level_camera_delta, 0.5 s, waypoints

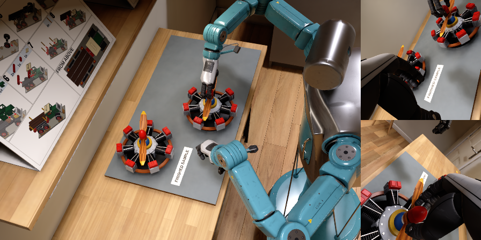R 25 1262 1056, 1 100 0, -38 0 -93, 35, tips 15 22 124, 21 72 126, 4 72 125. L 19 1212 707, 0 100 -1, 60 -1 -80, 63, tips 15 -8 124, 21 -86 125, 4 -86 126. Base. Camera 1427, -6 81 59, 100 7 0

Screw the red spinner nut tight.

R497501501500378501501t500500500i500499500m501500500 L500501500500500500501t500500500i500500500m500500500 B500500500
